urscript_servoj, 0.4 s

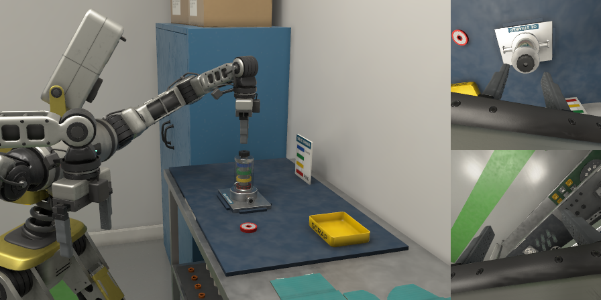R joints -9 121 26 116 -56 88 -145, 339 -319 1036, 0 0 -100, 0 100 0, 110. L joints 128 58 -104 90 -70 109 -132, 427 336 1078, 0 0 -100, -28 96 0, 52. Torso joints 331. Base. Camera 874 -999 1440, -34 90 -28, 93 36 0
servoj([-0.1624, 2.1201, 0.4469, 2.0253, -0.9775, 1.5400, -2.5262]) # right
rq_move(0) # right
servoj([2.2376, 1.0166, -1.8139, 1.5698, -1.2239, 1.9006, -2.2952]) # left
rq_move(134) # left
set_torso([0.331])
set_base([0.000, 0.000, 0.0000])

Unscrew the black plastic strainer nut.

servoj([2.1824, 1.0488, -1.7996, 1.6219, -1.2549, 1.8610, -2.4987]) # left
set_base([0.000, 0.000, -0.0004])
